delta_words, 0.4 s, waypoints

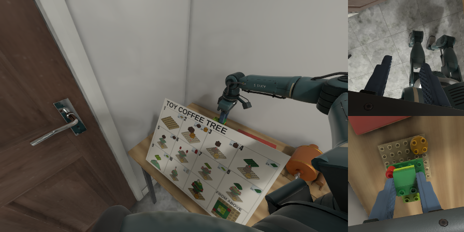R 254 453 513, 0 100 0, -68 0 -73, 31. L -344 55 53, 1 100 0, 95 -1 31, 42. Base. Camera 555, 0 65 76, 100 0 0

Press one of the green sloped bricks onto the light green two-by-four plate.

R right 1 down 13 tipaway 0 close 31 L away 1 B500500500
